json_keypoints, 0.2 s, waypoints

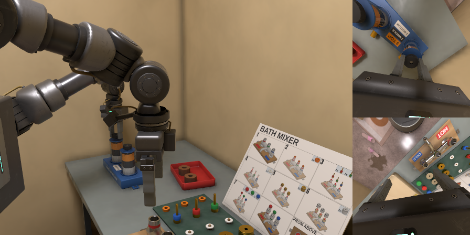R 525 -50 296, 0 0 -100, 0 100 0, 110. L 264 697 150, 0 1 -100, -88 47 0, 32. Base. Camera 623 -707 623, -7 96 -27, 100 7 -2
{"right": {"points": [524.9, -49.5, 416.4, 525.0, -114.6, 296.4, 525.0, 15.4, 296.4]}, "left": {"points": [264.5, 695.9, 269.7, 241.1, 708.9, 149.8, 287.5, 684.3, 149.6]}, "base": [0.0, 0.0, 0.000]}

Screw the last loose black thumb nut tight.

{"right": {"points": [524.9, -49.7, 416.4, 524.9, -114.7, 296.5, 524.9, 15.3, 296.4]}, "left": {"points": [265.2, 695.4, 268.8, 234.1, 701.7, 149.0, 295.5, 690.2, 148.7]}}
